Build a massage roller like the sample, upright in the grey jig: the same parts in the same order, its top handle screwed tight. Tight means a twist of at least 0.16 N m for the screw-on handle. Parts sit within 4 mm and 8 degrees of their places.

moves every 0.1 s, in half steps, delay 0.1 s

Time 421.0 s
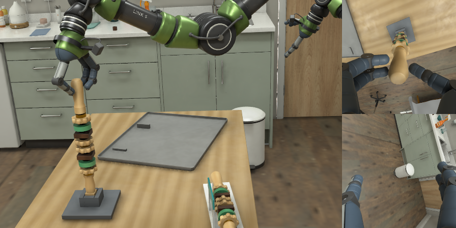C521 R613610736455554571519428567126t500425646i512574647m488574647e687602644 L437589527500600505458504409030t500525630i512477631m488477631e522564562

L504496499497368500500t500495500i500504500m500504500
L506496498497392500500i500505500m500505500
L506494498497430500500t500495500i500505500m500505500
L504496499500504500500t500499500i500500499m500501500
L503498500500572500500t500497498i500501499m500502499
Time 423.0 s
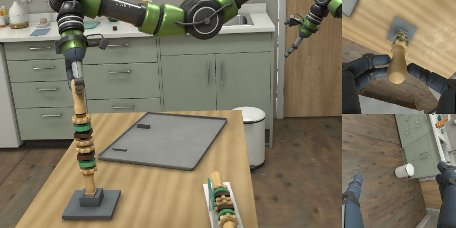C521 R613610736455554571519428567126t500425646i512574647m488574647e687602643 L437589527496600503534504406024t500520629i512479631m488479631e514553563

L503496500500572500500t500497498i500501499m500502498
L503498500500618500500t500494496i500503498m500504497
L503496500500634500500t500492495i500505497m500505497
L503496497499636501500i500505498
L503496497499632501500t500495498i500504499m500504499
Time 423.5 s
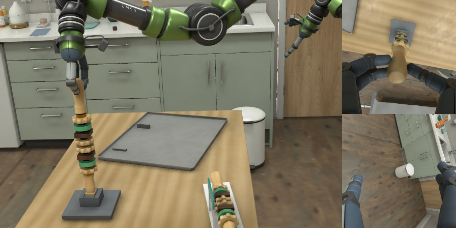C521 R613610736455554571519428567126t500425646i512574647m488574647e687602644 L436589527499600505489505401021t500519628i512480630m488481630e518560563

L503496497499608501500t500499500i500501500m500501500
L503496497500570503500t500501500i500499500m500499500
L503496500500496503500t500502500i500498500m500498500
L504496502501428501500t500503500i500497500m500497500
L504498502500382500500
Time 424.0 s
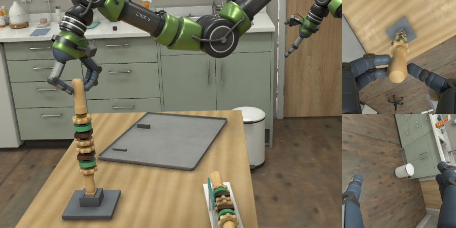C521 R613610736455554571519428567126t500425646i512574647m488574647e687602644 L436589526501600504431504428024t500520629i512479631m488480630e524566561

L504498502499366501500
L504496499497364500500t500501500
L504496499497368500500t500496501i500504500m500504500
L506496498499392499500i500505500m500505500
L506496498499430499500t500495500i500505500
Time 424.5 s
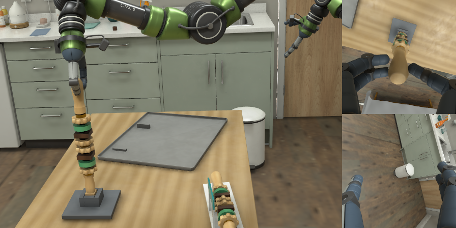C521 R613610736455554571519428567126t500425646i512574647m488574647e687602644 L437589527497600504518504402027t500522629i512478631m488478630e516556563

L504496499500498500500t500499499i500501499m500500499
L503496500500562500500t500496497i500502498m500502498
L503496500500602500500t500493496i500504498m500505498
L503496500500618500500t500493496i500505498m500506498
L503496497499620501500t500493496
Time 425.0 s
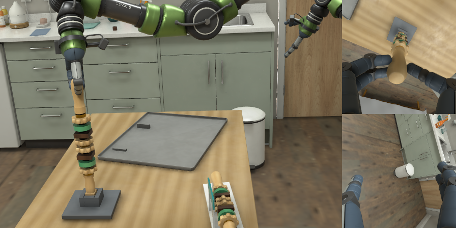C521 R613610736455554571519428567126t500425646i512574647m488574647e687602644 L437589527498600504516504401021t500519629i512481630m488480630e516556563

L503496497499614501500t500495497i500504498m500505498
L503496497499582501500t500498499i500501499m500502499
L504496499499540501500t500501500i500499500m500499500
L504496499500478503500t500502500i500497500m500497500
L504496502501428501500t500503500i500496500m500496500
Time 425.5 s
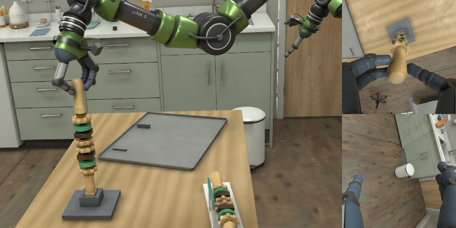C521 R613610736455554571519428567126t500425646i512574647m488574647e687602644 L437589526501600504447504415023t500520629i512480630m488479630e522565562

L504496502500394500500t500503500
L504498502500382500500t500502500m500499500
L504498499497380500500
L504496499497386500500t500496500i500504500m500504500
L506494498499418499500i500505500m500505500
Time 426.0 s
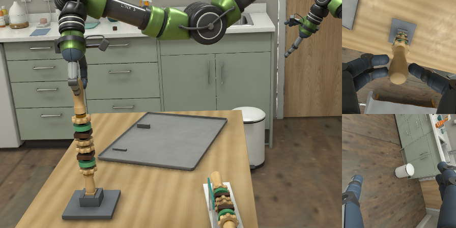C521 R613610736455554571519428567126t500425646i512574647m488574647e687602644 L437589527497600504515504401029t500523629i512477630m488476630e516556563

L504494499500452500500t500496500m500505500
Lt500500501i500505500m500502500
L504496499500494500500t500498499i500501499m500501499
Lt500494497i500502499m500503498
Lt500492495i500503497m500505497
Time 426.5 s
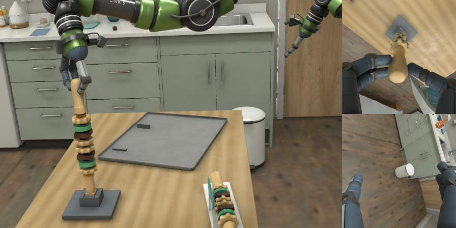C521 R613610736455554571519428567126t500425646i512574647m488574647e687602643 L437589526496600502551504414023t500521630i512481631m488480631e512548562

Li500504498
Lt500491495i500507497m500508497
Lt500485491i500512494m500513494
L504496502500504500500t500480487i500516492m500517492
L504496502500520500500
L503496500500540500500t500481487i500517492
L504496499499554501500i500517491m500518491
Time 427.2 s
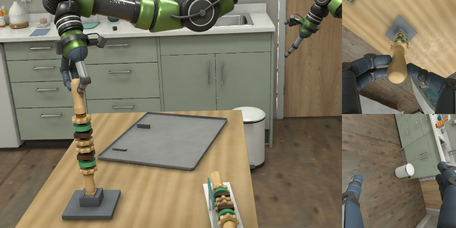C521 R613610736455554571519428567126t500425646i512574647m488574647e687602644 L437589527496600503548504412020t500518628i512481630m488480630e513549562

L504496499499560501500
L504496499497562500500
L503496497497560500500
L503496497497560500500
L503496500499558501500
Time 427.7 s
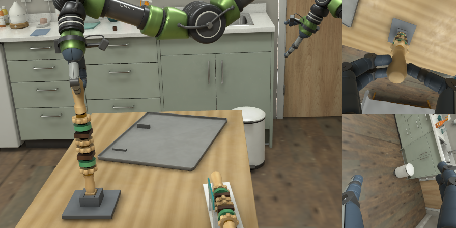C521 R613610736455554571519428567126t500425646i512574647m488574647e687602643 L437589526498600504502504400020t500518628i512481630m488480630e518559563

L503496500499548501500
L504498499500490500500
hold
hold
hold
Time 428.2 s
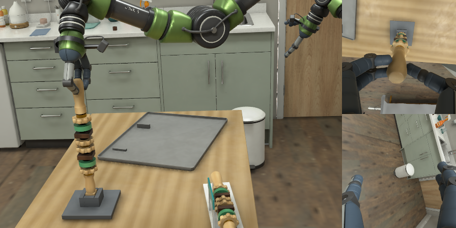C521 R613610736455554571519428567126t500425646i512574647m488574647e687602644 L437589526499600505490505401020t500517628i512481630m488480630e518560563

L503496500
hold
L503496500496500501500
L501496501t500486492i500512494m500513494
L501496501496500501500t500496498i500504499m500504499
Lt500501500i500499500m500499500
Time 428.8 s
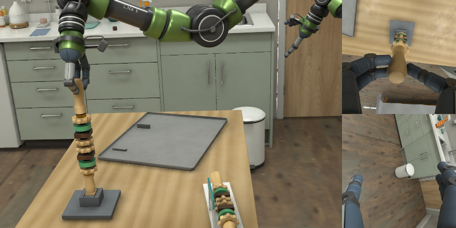C521 R613610736455554571519428567126t500425646i512574647m488574647e687602644 L436589527498600504492504400020t500518628i512481630m488480630e518559563

Lt500502500i500498500m500498500
Lt500503500i500496500m500496500
hold
hold
Lm500500499
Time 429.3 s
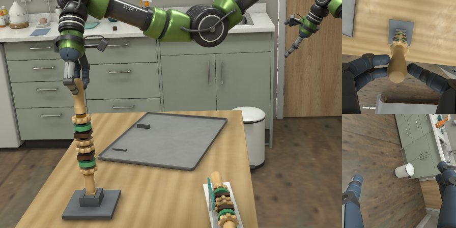C521 R613610736455554571519428567126t500425646i512574647m488574647e687602644 L436589526498600503492503400027t500521629i512478631m488477631e518560563

L504498499499498501500t500496501i500505500m500505500
L504498499499494501500
L504498499500490500500i500505500
L503498500500490500500t500499500i500501500m500501500
Lt500492495i500505497m500505497
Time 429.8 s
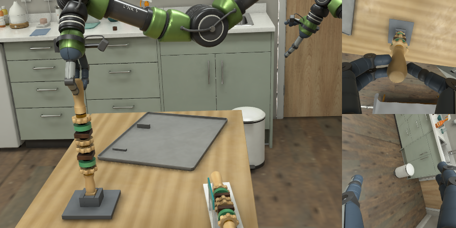C521 R613610736455554571519428567126t500425646i512574647m488574647e687602644 L436589526498600502497502400022t500519630i512480631m488480631e518559564

Lt500486491i500510495m500510495
Lt500485490i500512494m500511494
Lm500511495
Lt500484490i500514493m500513494
Lt500481487i500517491m500516492
L504496499500502500500t500480487
L504496499500508500500i500518491
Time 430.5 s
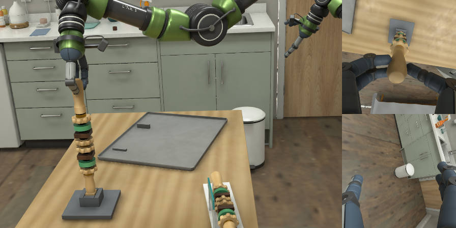C521 R613610736455554571519428567126t500425646i512574647m488574647e687602644 L436589527498600503498503400020t500517628i512480630m488480630e518559564

L504496499499516501500m500517492
L504496499499520501500
L504496499499522501500
L503496500497524500500
L503496500497524500500
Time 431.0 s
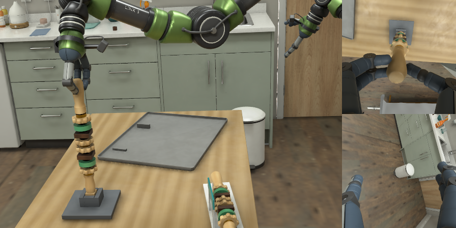C521 R613610736455554571519428567126t500425646i512574647m488574647e687602644 L436589526498600504486503401020t500517628i512480631m488480630e519561563

L503496500499524501500
L504496499499522501500
L503496500499522501500
L503496500499522501500
L503496500499524501500
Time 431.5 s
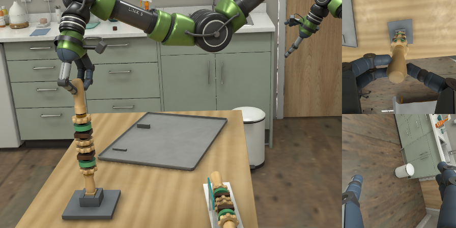C521 R613610736455554571519428567126t500425646i512574647m488574647e687602644 L436589527499600504468503405020t500517628i512480631m488480630e521563563

L504496499499522501500
hold
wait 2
L501496499t500482488m500516491
Lt500491495i500509496m500508496
Lt500501500i500500501m500500501
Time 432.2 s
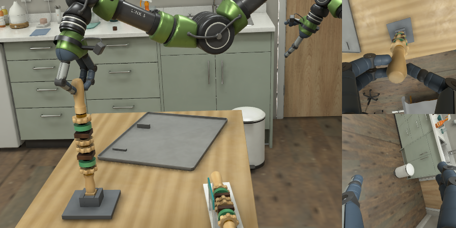C521 R613610736455554571519428567126t500425646i512574647m488574647e687602644 L436589527499600504458504409020t500517628i512480631m488480630e522564563

Lt500502500i500498500m500498500
Lt500502500i500497500m500497500
Lt500503500i500496500m500496500
Li500497500m500497500
Li500499500m500499500
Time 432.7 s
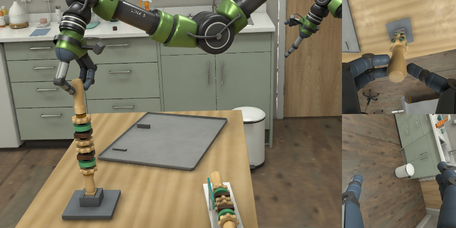C521 R613610736455554571519428567126t500425646i512574647m488574647e687602644 L436589526499600504458503409026t500521629i512477631m488477631e522564563

Lt500502500
L506498500500472500500
L506498500500428500500
L504498502500388500500t500501501
L504498502499370499500t500500501i500501500m500501500
